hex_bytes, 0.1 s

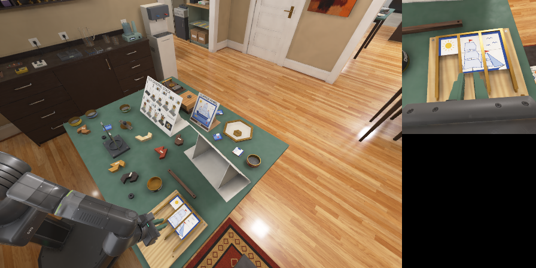R -183 828 216, 46 78 42, 67 0 -75, 16. Base. Camera 1728, -1 73 68, 100 1 0

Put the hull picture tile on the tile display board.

7C66CD7897F681389E7CC800800800
